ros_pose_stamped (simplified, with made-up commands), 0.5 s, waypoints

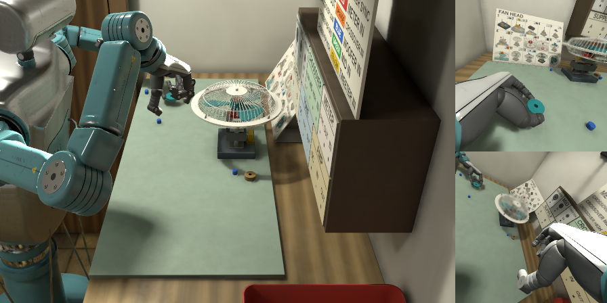R 468 -164 1145, 0 0 -100, 71 71 0, 40, tips 15 9 115, 15 84 117, 6 44 74. L 399 479 846, 18 -74 -64, -97 -23 0, 21, tips 15 -21 124, 15 -69 125, 7 -44 67. Base. Camera 573 -1144 1671, 1 84 -54, 100 -1 1
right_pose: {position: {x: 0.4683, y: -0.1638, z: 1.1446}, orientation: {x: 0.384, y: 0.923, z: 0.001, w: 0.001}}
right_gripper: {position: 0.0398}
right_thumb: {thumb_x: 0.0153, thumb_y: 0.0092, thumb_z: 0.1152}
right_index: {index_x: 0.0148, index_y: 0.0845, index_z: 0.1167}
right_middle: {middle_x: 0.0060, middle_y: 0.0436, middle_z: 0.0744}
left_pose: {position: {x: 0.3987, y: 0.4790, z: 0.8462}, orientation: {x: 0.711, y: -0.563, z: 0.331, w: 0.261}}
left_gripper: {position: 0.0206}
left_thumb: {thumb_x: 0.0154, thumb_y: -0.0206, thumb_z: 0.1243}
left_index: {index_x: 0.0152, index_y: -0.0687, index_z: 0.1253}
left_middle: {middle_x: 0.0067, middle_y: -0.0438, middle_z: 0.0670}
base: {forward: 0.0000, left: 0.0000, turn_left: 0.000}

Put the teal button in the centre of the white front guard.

right_pose: {position: {x: 0.4682, y: -0.1638, z: 1.1446}, orientation: {x: 0.384, y: 0.923, z: 0.001, w: 0.001}}
right_gripper: {position: 0.0393}
right_thumb: {thumb_x: 0.0151, thumb_y: 0.0093, thumb_z: 0.1152}
right_middle: {middle_x: 0.0060, middle_y: 0.0436, middle_z: 0.0743}
left_pose: {position: {x: 0.4095, y: 0.4766, z: 0.8459}, orientation: {x: 0.724, y: -0.643, z: 0.186, w: 0.167}}
left_gripper: {position: 0.0054}
left_thumb: {thumb_x: 0.0159, thumb_y: -0.0257, thumb_z: 0.1235}
left_index: {index_x: 0.0158, index_y: -0.0631, index_z: 0.1239}
left_middle: {middle_x: 0.0067, middle_y: -0.0438, middle_z: 0.0672}
base: {forward: 0.0000, left: -0.0001, turn_left: 0.000}
